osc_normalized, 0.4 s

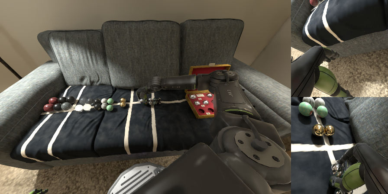R 531 -265 51, 0 -1 -100, 94 33 0, 19, tips 16 23 124, 14 71 125, 7 44 64, -10 41 57, -22 41 51. L 264 350 -26, 0 0 -100, -100 0 0, 96, tips 15 12 123, 21 -106 124, 4 -106 125, -13 -107 122, -28 -104 102. Base. Head -30 45. Camera 90 -41 578, 61 -35 -71, -50 -87 0

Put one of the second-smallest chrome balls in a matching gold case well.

[-0.254, -0.290, 0.113, 0.001, -0.008, -0.252, 0.90, -0.002, 0.012, -0.007, 0.004, -0.018, -0.006, 0.000, 0.000, 0.000, -0.006, 0.007, -0.009, 0.000, 0.000, 0.000, 0.000, 0.000, 0.000, 0.000, 0.000, 0.000, -1.00, 0.000, 0.000, 0.000, 0.000, 0.000, 0.000, 0.000, 0.000, 0.000, 0.000, 0.000, 0.000, 0.000, 0.000, 0.000, 0.000, 0.000, 0.000, 0.000, 0.000]
